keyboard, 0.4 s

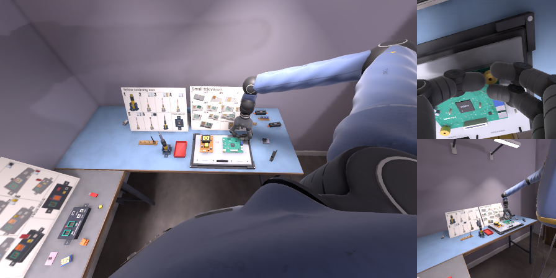R 207 753 548, -1 99 -15, 94 -5 -34, 3, tips 0 -13 158, 15 14 161, -15 11 160. Base. Head -22 54. Camera 1578, 0 81 58, 100 0 0

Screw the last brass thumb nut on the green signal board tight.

> d3 w2 e41 l6 x3
